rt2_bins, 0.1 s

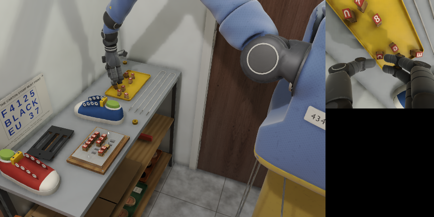R -20 -1007 871, 1 0 -100, 39 92 0, 16, tips 0 -20 159, 15 18 160, -15 18 160. Base. Camera 856 -39 1670, -64 -47 -60, -61 80 2

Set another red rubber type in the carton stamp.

0 128 128 126 128 128 128 229 128 128 128 128 128 128 128 128 128 128 128 128
